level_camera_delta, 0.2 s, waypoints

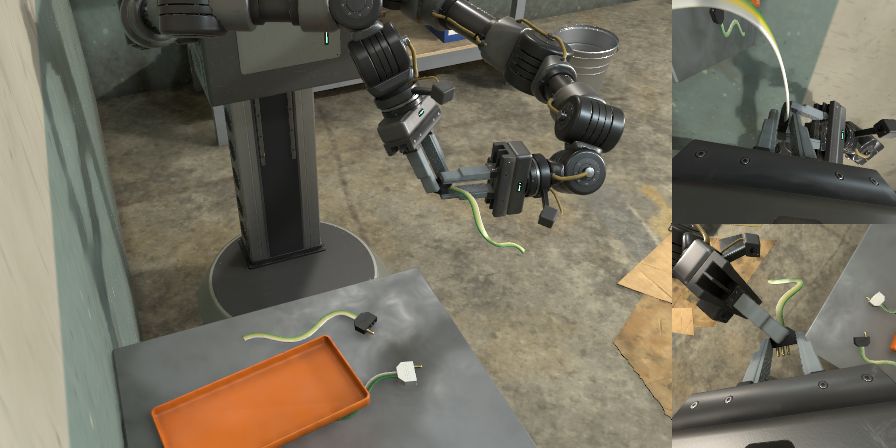R 138 643 889, 42 87 -26, -47 -4 -88, 34. L 157 654 884, -98 -2 -17, 2 -100 3, 18. Camera 809, -1 64 77, 100 2 0

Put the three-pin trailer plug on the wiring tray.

R501499501500500500466 L500500500500500500523
